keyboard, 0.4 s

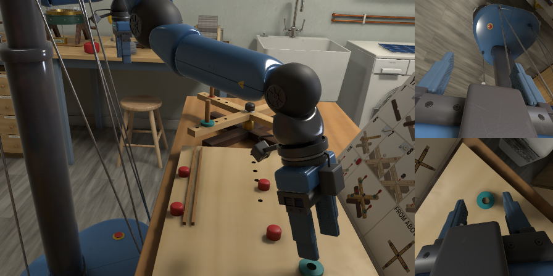R 177 346 405, 25 94 -23, -67 0 -74, 59. L -285 262 1225, 0 100 0, 39 0 -92, 94. Base. Camera 438, 1 42 91, 100 -3 0

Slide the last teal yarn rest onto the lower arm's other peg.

R> a1 f22
